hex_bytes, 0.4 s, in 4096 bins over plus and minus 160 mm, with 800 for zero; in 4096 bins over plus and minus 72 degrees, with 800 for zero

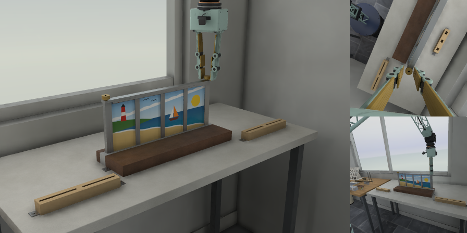R 127 321 1542, 0 100 0, -85 1 52, 37. Base. Camera 567, 0 31 95, 100 -1 0

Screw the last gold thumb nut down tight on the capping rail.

8008008008017FF722E04800800800
